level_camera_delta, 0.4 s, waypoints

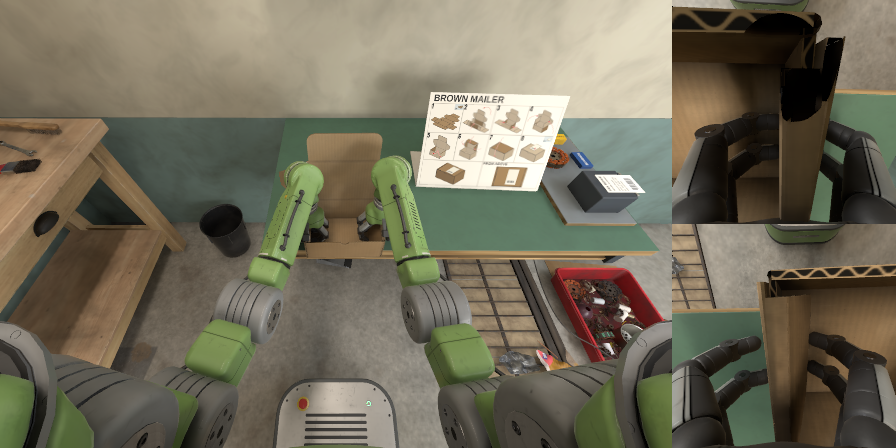R 126 686 453, -1 100 0, -100 -1 -1, 49, tips 18 -31 136, 18 34 143, -18 34 143, -18 -22 129. L -81 701 451, -2 100 1, -100 -2 -1, 5, tips 18 11 129, 18 -9 129, -18 -9 129, -18 12 129. Base. Head 0 54. Camera 701, 0 81 58, 100 0 0

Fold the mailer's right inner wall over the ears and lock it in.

R502503501500500499485t500505496i500489495m500489495r500506498 L498509497499501501495t500494496i500512492m500511494r500486493 B500500500
